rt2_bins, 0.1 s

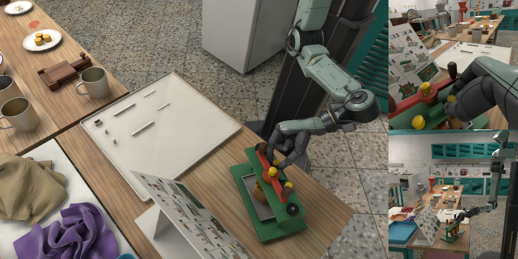R 452 296 149, 60 22 -77, 35 -94 0, 5, tips 20 39 148, 21 73 150, 9 53 77, -14 51 68. Base. Camera 885 490 823, -36 -50 -79, -81 58 0

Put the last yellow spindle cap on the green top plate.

0 128 128 128 128 128 128 255 128 128 128 128 128 128 128 128 128 128 128 128 128 128 128
